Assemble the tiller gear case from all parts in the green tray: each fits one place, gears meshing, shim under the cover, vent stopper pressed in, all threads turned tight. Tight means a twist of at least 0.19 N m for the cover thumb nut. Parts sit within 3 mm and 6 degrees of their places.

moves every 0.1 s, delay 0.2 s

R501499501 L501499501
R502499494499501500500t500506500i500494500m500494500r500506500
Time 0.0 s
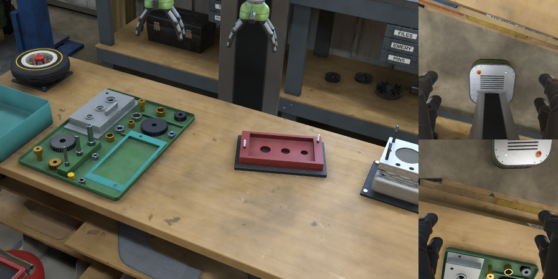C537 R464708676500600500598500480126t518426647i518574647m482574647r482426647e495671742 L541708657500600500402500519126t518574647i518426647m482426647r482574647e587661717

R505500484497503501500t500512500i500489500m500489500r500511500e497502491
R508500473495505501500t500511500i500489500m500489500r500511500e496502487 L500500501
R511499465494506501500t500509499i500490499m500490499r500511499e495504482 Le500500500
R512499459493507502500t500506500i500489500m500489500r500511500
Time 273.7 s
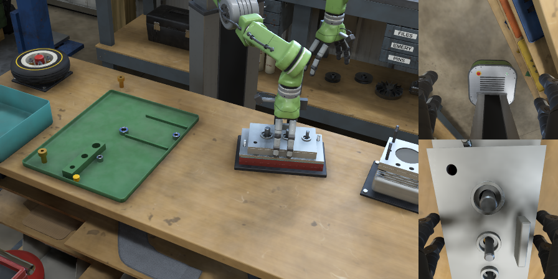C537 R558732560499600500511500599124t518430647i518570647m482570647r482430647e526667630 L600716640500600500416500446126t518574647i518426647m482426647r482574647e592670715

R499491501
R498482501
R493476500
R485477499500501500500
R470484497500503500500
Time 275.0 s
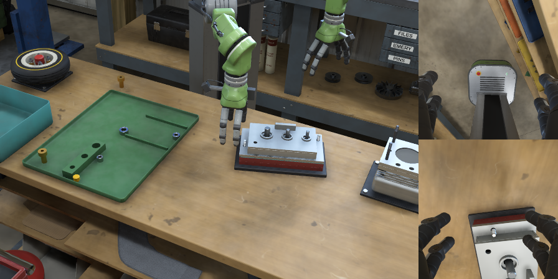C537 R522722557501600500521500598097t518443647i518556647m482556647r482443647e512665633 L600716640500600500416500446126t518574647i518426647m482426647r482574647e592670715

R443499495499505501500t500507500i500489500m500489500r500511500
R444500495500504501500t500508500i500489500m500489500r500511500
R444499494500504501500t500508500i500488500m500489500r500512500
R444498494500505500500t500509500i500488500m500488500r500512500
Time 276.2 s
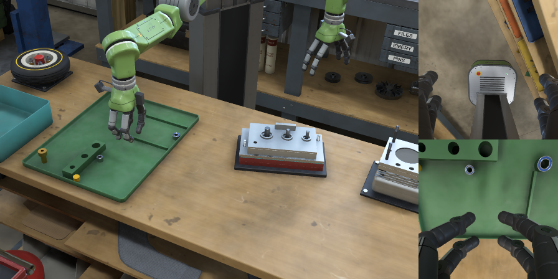C537 R447723551501600501540499591026t518478647i518520647m482520647r482480647e483657621 L600716640500600500416500446126t518574647i518426647m482426647r482574647e592669715

R475523498499502501500t500501501i500505502m500505502r500495502
R489521500499501501500i500504501m500504501
R498515501i500504501
R501508501r500498500
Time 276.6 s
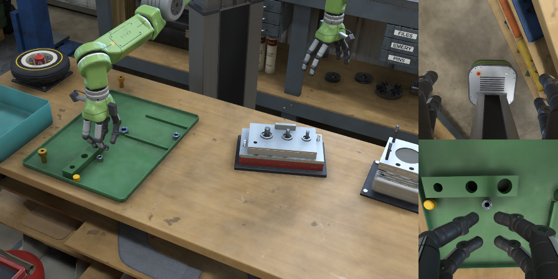C537 R432731550501600501544499590020t518481646i518516646m482516646r482484646e472654615 L600716640500600500416500446126t518574647i518426647m482426647r482574647e592669715

hold
hold
hold
hold
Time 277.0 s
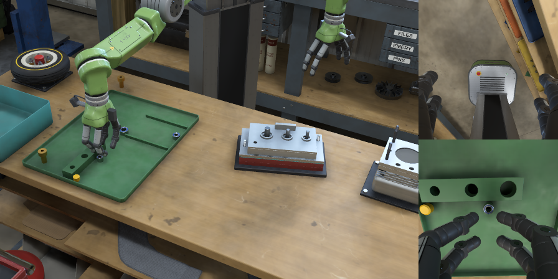C537 R432734550500600500544500590023t518481647i518519647m482519647r482481647e472655614 L600716640500600500416500446126t518574647i518426647m482426647r482574647e592669715

hold
R501499501
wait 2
R501499502
hold
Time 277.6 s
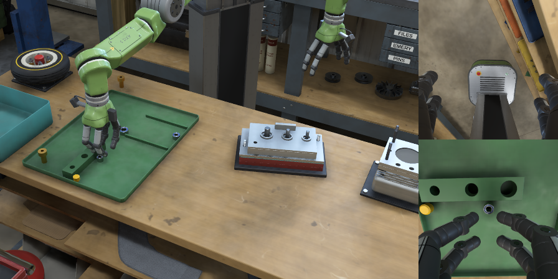C537 R432734550500600500544500590023t518481647i518519647m482519647r482481647e472655614 L600716640500600500416500446126t518574647i518426647m482426647r482574647e592669715

R501500502
R501505502
R501511502
R500514502
R500514502
R500513501
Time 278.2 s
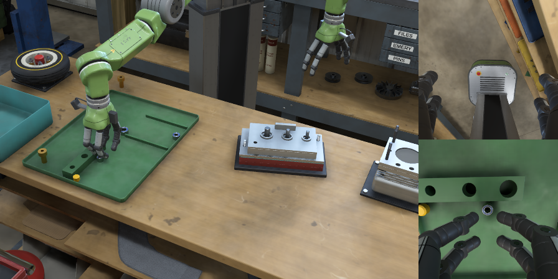C537 R432737550500600500544500590023t518481647i518519647m482519647r482481647e472656614 L600716640500600500416500446126t518574647i518426647m482426647r482574647e592669715

R501511501
R501507501
R501504502
R500501502
